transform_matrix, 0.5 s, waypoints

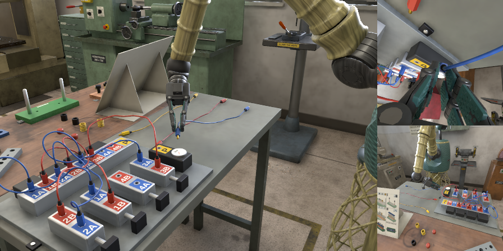R 453 -606 104, 49 60 -64, -78 63 0, 14. Camera 1036 171 548, -57 -71 -42, -77 63 -1
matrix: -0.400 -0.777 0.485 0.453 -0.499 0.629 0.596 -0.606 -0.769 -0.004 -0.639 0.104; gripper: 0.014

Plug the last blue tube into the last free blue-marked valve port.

matrix: -0.444 -0.860 0.251 0.480 -0.742 0.510 0.435 -0.629 -0.502 0.007 -0.865 0.130; gripper: 0.000
